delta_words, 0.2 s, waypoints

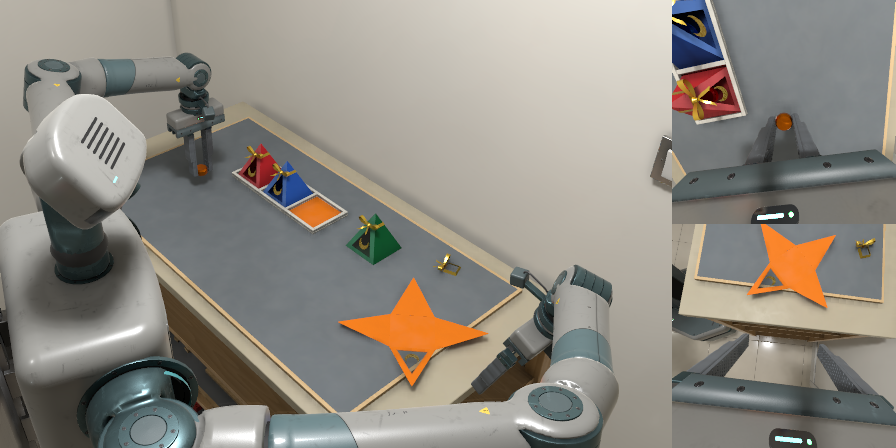R 313 1013 907, -24 93 29, 76 0 64, 128. L -313 1054 1573, -1 100 1, -77 0 -64, 30. Base. Camera 1115, 1 61 79, 100 -2 0

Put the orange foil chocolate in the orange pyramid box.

R right 0 L right 58 up 11 near 61 tipaway 0 close 3 B500500500
